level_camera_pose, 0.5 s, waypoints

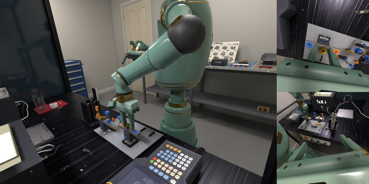R -70 154 1082, -33 53 -78, -94 -13 32, 110. L -73 345 560, 0 100 0, -75 1 67, 36. Base. Camera 450, -3 33 94, 100 8 0
R482539520467553422406487532110 L482586390500600500425501567036 B500500500

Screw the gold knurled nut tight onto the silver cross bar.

R483539520467553422406487532110 L482586390500600500411500454036
